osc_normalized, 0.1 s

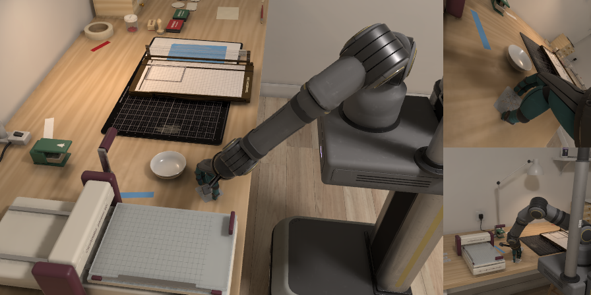R 443 181 12, 1 1 -100, 65 -76 0, 47, tips 12 9 105, 18 70 105, 4 69 105. Camera 326 838 770, 9 -73 -68, -99 -13 0

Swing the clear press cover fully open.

[0.000, 0.000, 0.000, 0.000, 0.000, 0.000, -0.23, 0.000, 0.000, 0.000, 0.000, 0.000, 0.000, 0.000, 0.000, 0.000]
